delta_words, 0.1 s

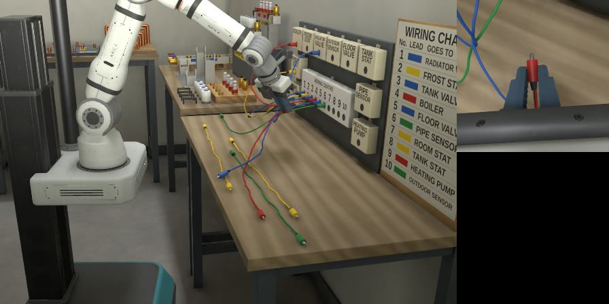R 179 382 1491, 43 83 37, 65 1 -76, 12. Base. Camera 526, 0 33 94, 100 0 0

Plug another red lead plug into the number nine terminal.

R right 34 up 1 near 3 cw 10 close 12 B500500500
